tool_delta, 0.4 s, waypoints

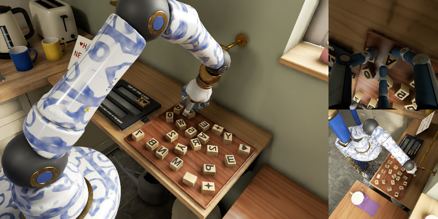R 119 561 676, -20 94 28, 54 35 -77, 39, tips 0 -27 146, 24 14 146, -24 14 146. Base. Camera 605, 3 65 76, 100 -4 0

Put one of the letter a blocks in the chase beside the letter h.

R500502499500500500479t500509498i490494497m510494497 B500500500
